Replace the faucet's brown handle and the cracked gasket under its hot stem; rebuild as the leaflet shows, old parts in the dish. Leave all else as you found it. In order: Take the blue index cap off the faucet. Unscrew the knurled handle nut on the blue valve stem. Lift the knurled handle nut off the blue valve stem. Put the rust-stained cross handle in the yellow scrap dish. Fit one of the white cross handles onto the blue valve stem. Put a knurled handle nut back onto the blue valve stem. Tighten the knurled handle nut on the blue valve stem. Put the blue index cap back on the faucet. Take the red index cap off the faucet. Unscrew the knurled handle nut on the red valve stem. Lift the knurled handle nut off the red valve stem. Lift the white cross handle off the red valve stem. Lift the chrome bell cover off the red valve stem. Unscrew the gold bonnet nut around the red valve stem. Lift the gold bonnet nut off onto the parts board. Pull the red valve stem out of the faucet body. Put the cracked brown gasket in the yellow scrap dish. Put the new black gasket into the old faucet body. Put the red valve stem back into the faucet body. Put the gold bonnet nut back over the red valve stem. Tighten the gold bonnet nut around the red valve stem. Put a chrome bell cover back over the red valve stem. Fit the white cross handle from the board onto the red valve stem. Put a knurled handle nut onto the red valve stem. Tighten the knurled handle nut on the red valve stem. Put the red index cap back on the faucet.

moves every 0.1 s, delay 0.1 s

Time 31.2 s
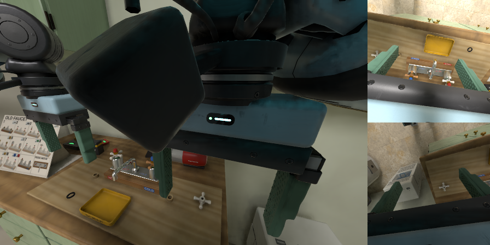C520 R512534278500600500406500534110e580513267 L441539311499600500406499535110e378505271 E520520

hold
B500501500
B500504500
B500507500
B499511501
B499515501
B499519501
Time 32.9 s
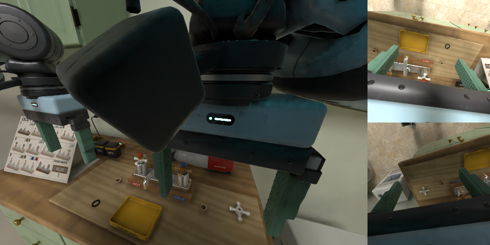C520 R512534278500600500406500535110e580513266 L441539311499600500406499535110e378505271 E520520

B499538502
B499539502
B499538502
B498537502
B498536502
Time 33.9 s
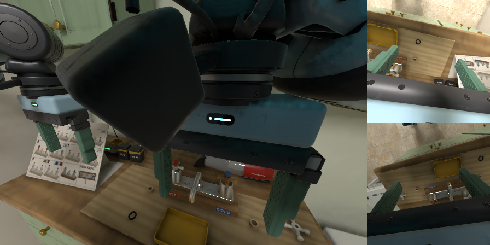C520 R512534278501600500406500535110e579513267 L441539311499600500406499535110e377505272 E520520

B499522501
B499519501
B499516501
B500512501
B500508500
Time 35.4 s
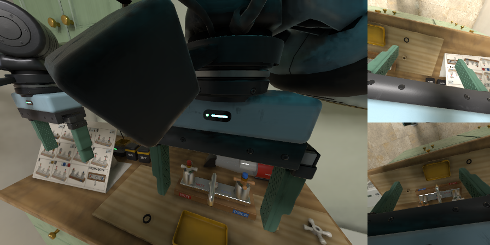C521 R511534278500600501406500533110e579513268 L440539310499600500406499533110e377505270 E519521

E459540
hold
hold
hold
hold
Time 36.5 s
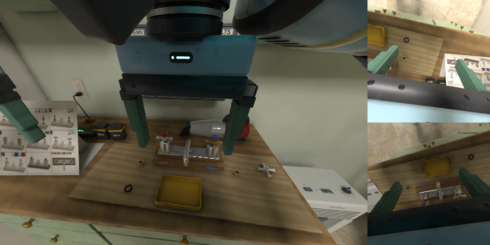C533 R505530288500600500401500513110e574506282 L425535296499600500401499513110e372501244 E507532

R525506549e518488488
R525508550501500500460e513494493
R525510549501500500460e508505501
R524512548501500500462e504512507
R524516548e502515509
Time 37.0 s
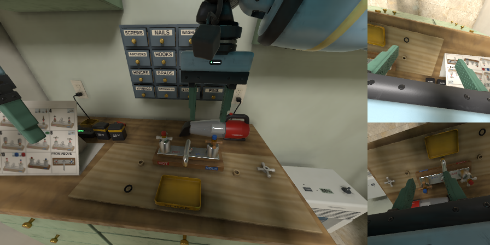C533 R518535314500600500401500513047e582503279 L425535296499600500401499513110e372501244 E507532

R523518546
R522524544
R520529542
R517536536
R514540528
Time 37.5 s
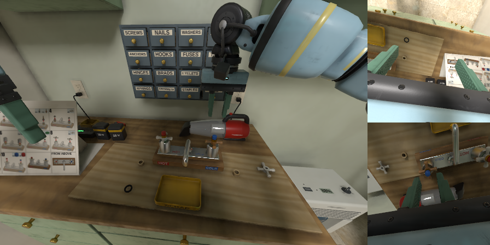C533 R530547338500600500401500513031e582513284 L425535296499600500401499513110e372501244 E507532

R508537517
R503529508
R501516502
hold
hold
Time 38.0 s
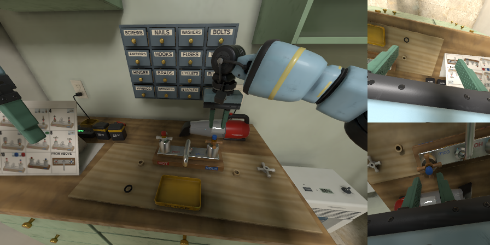C533 R534562344500600500401500513031e583522288 L425535296499600500401499513110e372501244 E507532

hold
R499508501
R499517502
R500522502
R500521502
R500516501
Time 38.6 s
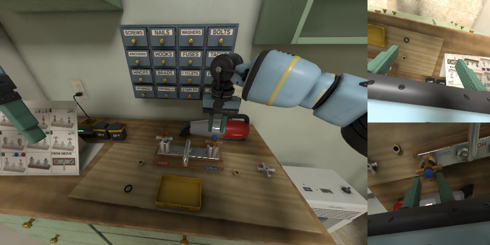C533 R533567345500600500401500513031e584525288 L425535296499600500401499513110e372501244 E507532

R499511500
R500509500
R500508500
R500505500
hold
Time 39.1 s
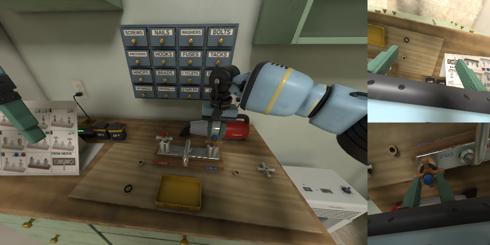C533 R533574345500600500401500513031e585529289 L425535296499600500401499513110e372501244 E507532

hold
R500500500500500500469
hold
hold
hold
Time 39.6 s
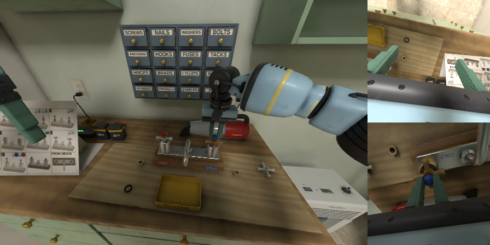C533 R534575345500600500401500513017e585529289 L425535296499600500401499513110e372501244 E507532

hold
hold
R499491500e497491499
R499482499
R499474492500500500500
R499477482
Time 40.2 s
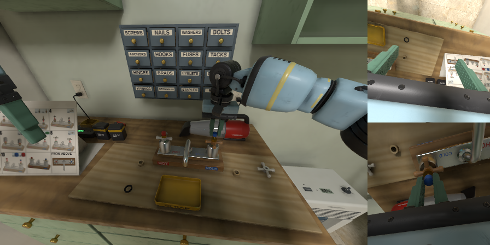C533 R533570344500600500401500513017e585526288 L425535296499600500401499513110e372501244 E507532

R499492471
R498513464
R498530465
R499539471
R499546477
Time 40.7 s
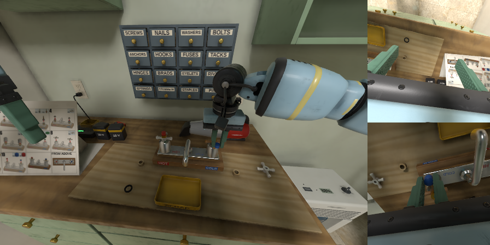C533 R532574329500600501401500513017e594525285 L425535296499600500401499513110e372501244 E507532

R499548483e511519500
R499548489
R500546492
R500538495
R500528498
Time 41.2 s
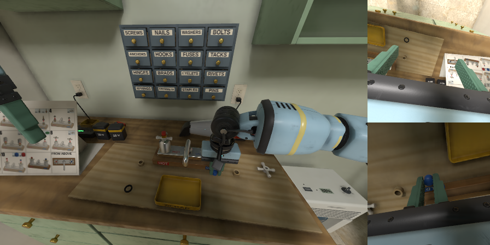C533 R532599321500600500401500513017e599536285 L425535296499600500401499513110e372501244 E507532

R500515499
hold
hold
R500504500
R500508500
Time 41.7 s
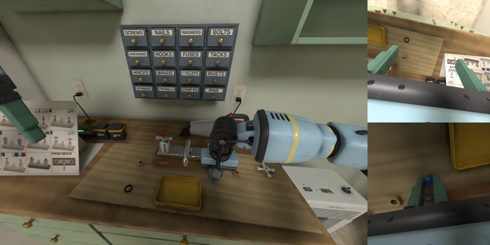C533 R532605321500600500401500513017e599540286 L425535296499600500401499513110e372501244 E507532

R500509500
R500507500
hold
hold
R500501500499500500515
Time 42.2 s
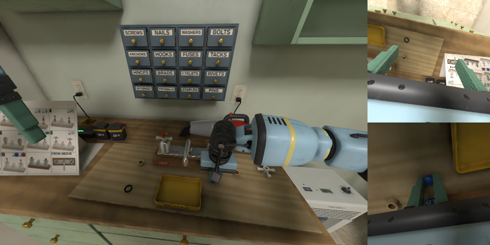C533 R532608321500600501401500513017e599542286 L425535296499600500401499513110e372501244 E507532

R500501500499500500514
hold
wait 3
R500496500
R500491500500501500503
R501483501500508500500
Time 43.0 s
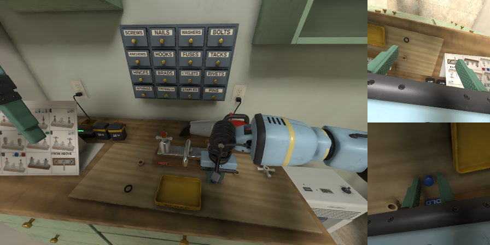C533 R532608321500600500401500513031e599542286 L425535296499600500401499513110e372501244 E507532

R500476502500515500500e500484498
R500471503500518500500
R500468504500518500500
R500466507500518500500
R500466510500518500500
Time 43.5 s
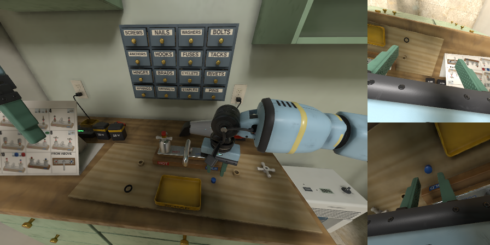C533 R532594322500600500407500538034e599534285 L425535296499600500401499513110e372501244 E507532

R500468512500518500500
R501469514500518500500
R501471518500518500500
R501473522500518500500
R502478526500518499500e484487501
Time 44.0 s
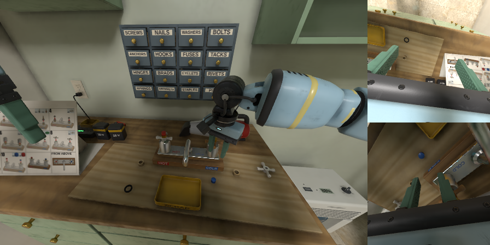C533 R532577329500600500425500566034e595526285 L425535296499600500401499513110e372501244 E507532

R502483528501518499500
R502493527501518500500
R501502523500518500500
R501509516500518500500
R501511508501517500500
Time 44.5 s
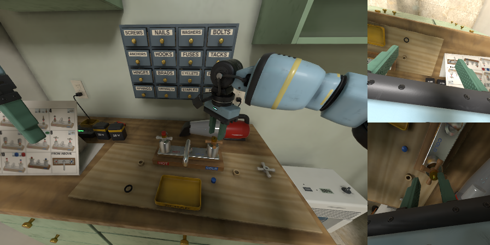C533 R533570343500600499452500588034e585523287 L425535296499600500401499513110e372501244 E507532

R501508503501510500500
hold
hold
R499500500500500500500
R500501500500502500500
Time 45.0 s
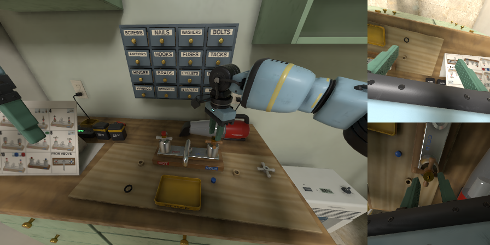C533 R533573345500600500467500594034e585525288 L425535296499600500401499513110e372501244 E507532

R500505500500508500500
R500509500500513500500
R500510500500510500500
R501509500500507500500
R501505500500517500500
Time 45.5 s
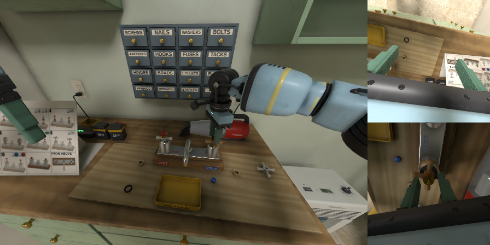C533 R533577345500600500480500598034e585526288 L425535296499600500401499513110e372501244 E507532

R500502500500531500500
R500500500500538500500
R500500500500540500500e498493499
R500499500500540500500
R500499501501537500500
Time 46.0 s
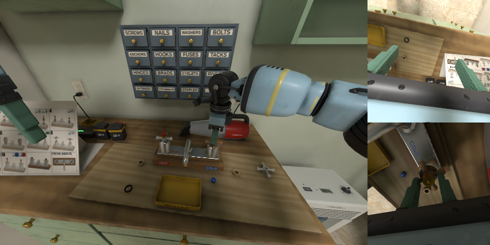C533 R534578345500600500541500591034e585525288 L425535297499600500401499513110e372501244 E507532

R500501500500523500500
hold
hold
R500500500500500500466
hold
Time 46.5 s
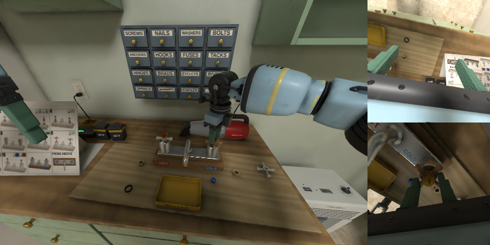C533 R534578345500600500565500576034e584524288 L425535297499600500401499513110e372501244 E507532

hold
hold
hold
hold
R500500500500477500500
R500500500500455500500
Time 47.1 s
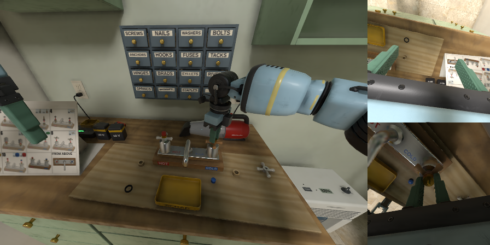C533 R534578345500600500562500579020e584524288 L425535297499600500401499513110e372501244 E507532

R500500500500447500500
R500500500500447500500e500504502
R500500500500447500500
R500500500500447500500
R500500500500446500500
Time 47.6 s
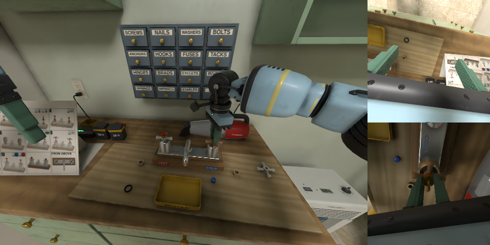C533 R534578345500600500469500595019e585526288 L425535296499600500401499513110e372501244 E507532

R500500500500446500500
R500500500500446499500
R500500500500447500500e500502501
R500500500499447500500
R500500500499447500500
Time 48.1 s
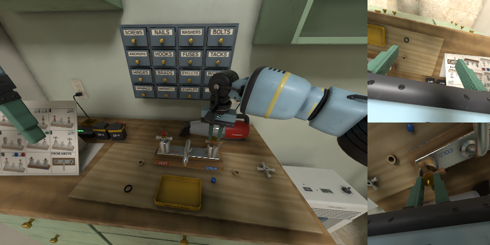C533 R534578345500600500403500525019e586529289 L425535296499600500401499513110e372501244 E507532

R500500501500446500500
R499500501500454500515
R499500501500493500509
R499500500500533500500e498495500
R500500500500552500500
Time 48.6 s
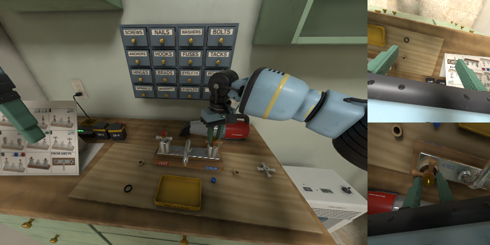C533 R533578345500600500404500472028e586531289 L425535296499600500401499513110e372501244 E507532

R500500500501555500500
R501500500500555500500
R501500500500556500500
R500500500500556500500e499492498
R499500500500556500500
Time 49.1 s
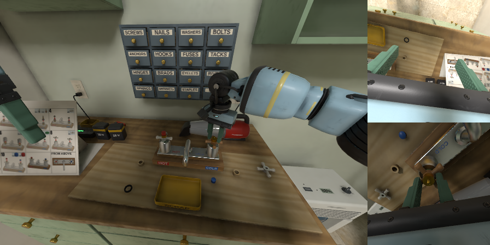C533 R534578345500600500427500568028e585529289 L425535296499600500401499513110e372501244 E507532

R500499500500555500500
R500501500500555500500
R500500500501555500500
R500500500501556500500
R501500500500556500500e498491498
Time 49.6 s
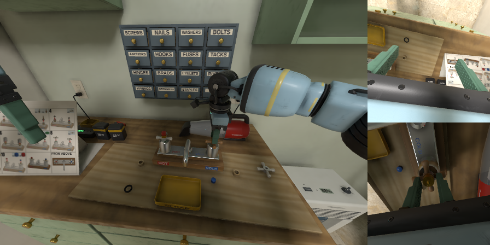C533 R533578345500600500521500598028e585526288 L425535296499600500401499513110e372501244 E507532

R500500500500555500500
R500499500501556500500
R500502499500556500500
R500499500500555500500
R500499500500556500500e497490496
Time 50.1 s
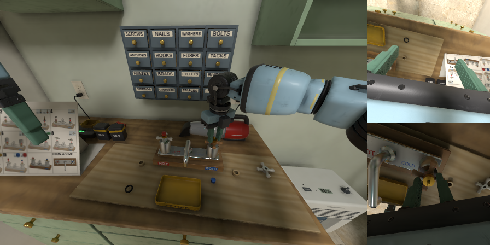C533 R534579346500600500591500541028e584523288 L425536297499600500401499513110e372501245 E507532

R501500500501556500500
R500500500501555500500
R500498501501555500500
R500501500500556500500
R500500500500555500500e494490497
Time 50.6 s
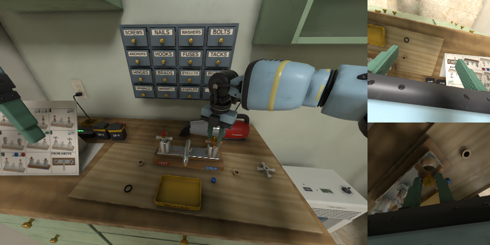C533 R534578345500600500575500433028e582517286 L425535296499600500401499513110e372501244 E507532

R500500500500552500500
R500499500500533500500
R500500500
hold
hold
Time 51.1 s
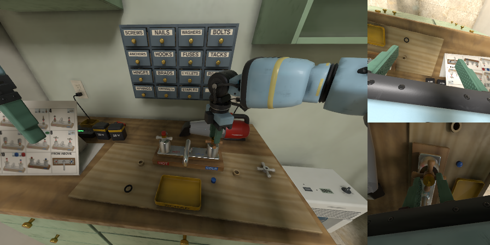C533 R533578345500600500524500403028e580514285 L425535296499600500401499513110e372501244 E507532

R500500500500477500471
R500500500500455500500
R500500500500446500500
R500500500500445500500
R500500500500445500500
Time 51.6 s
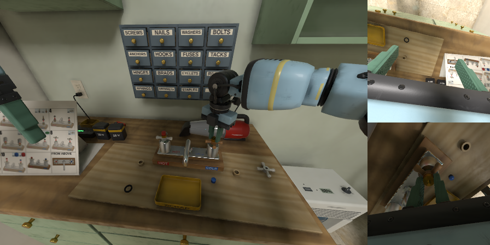C533 R533578345500600500577500436019e582517286 L425535296499600500401499513110e372501244 E507532

R500500500499445500500e502505501
R500500500499445500500
R500500500500445500500
R500500500500446500500
R500500500500446499500
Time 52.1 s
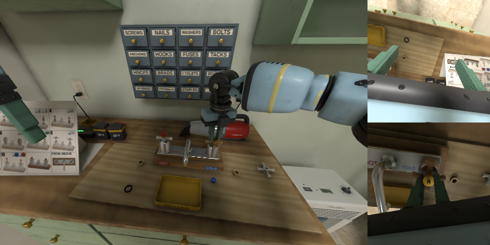C533 R533578345500600500594500533019e584521287 L425535296499600500401499513110e372501244 E507532

R500500500500445500500
R500501500499445500500
R500501500500445500500
R500501500500445500500e502504501
R500501500500445500500
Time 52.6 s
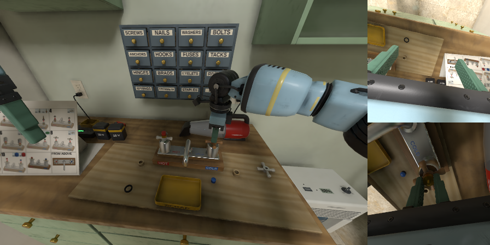C533 R534578345500600500521500598019e585525288 L425535296499600500401499513110e372501244 E507532

R500501500500445500500
R500500500500445499500
R500500500500445499500
R500500500499445500500
R499500500499446500500
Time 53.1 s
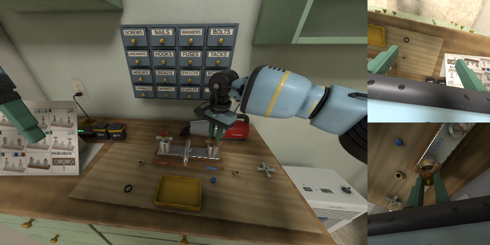C533 R534577345500600500427500568019e586528289 L425535296499600500401499513110e372501244 E507532

R499500500500446500500e499501501
R499500500500445500500
R499500500500445499500
R499500500500452500514
R499500500500490500509
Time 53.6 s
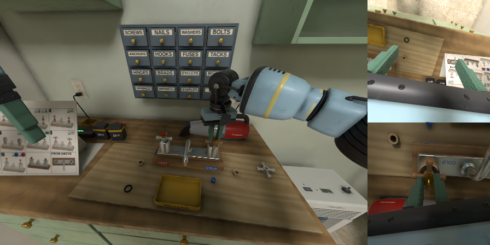C533 R534577345500600500403500475019e586530289 L425535296499600500401499513110e372501244 E507532

R500500500500532500500
R500500500500552500500
R500500500500556500500e498492499
R500500500500556500500
R500500500500556500500
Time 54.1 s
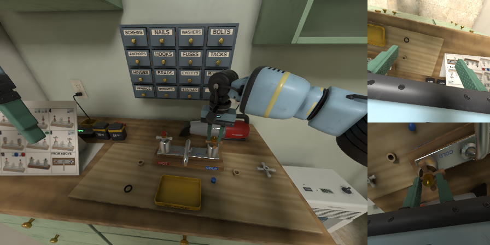C533 R533577345500600500408500539028e585529289 L425535296499600500401499513110e372501244 E507532

R500500500500556500500
R501500500500556500500
R500500500500555500500
R500500500501555500500e500492498
R500500500501556500500
